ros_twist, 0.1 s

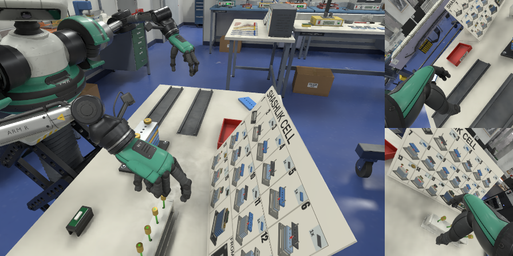R 591 -220 115, 4 0 -100, 99 14 4, 89, tips 15 -6 124, 23 96 126, 6 99 125, -10 40 66, -21 39 59. L 414 322 183, 1 -1 -100, -98 20 -1, 77, tips 15 -1 124, 24 -93 126, 6 -93 125, -10 -40 66, -21 -39 60. Base. Camera 777 -516 496, -30 78 -54, 93 36 0

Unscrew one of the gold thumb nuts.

right_twist: {linear: {x: -0.055, y: 0.054, z: 0.082}, angular: {x: 0.01, y: -0.02, z: -0.60}}
right_gripper: {position: 0.068}
right_thumb: {thumb_x: 0.000, thumb_y: 0.047, thumb_z: -0.002}
right_index: {index_x: -0.002, index_y: -0.049, index_z: -0.004}
right_middle: {middle_x: 0.000, middle_y: -0.047, middle_z: -0.008}
right_ring: {ring_x: 0.000, ring_y: 0.000, ring_z: 0.000}
right_little: {little_x: 0.000, little_y: 0.000, little_z: 0.000}
left_twist: {linear: {x: 0.000, y: 0.000, z: 0.000}, angular: {x: 0.00, y: 0.00, z: 0.00}}
left_gripper: {position: 0.077}
left_thumb: {thumb_x: 0.000, thumb_y: 0.000, thumb_z: 0.000}
left_index: {index_x: 0.000, index_y: 0.000, index_z: 0.000}
left_middle: {middle_x: 0.000, middle_y: 0.000, middle_z: 0.000}
left_ring: {ring_x: 0.000, ring_y: 0.000, ring_z: 0.000}
left_little: {little_x: 0.000, little_y: 0.000, little_z: 0.000}
cmd_vel: {linear: {x: 0.000, y: 0.000}, angular: {z: 0.00}}
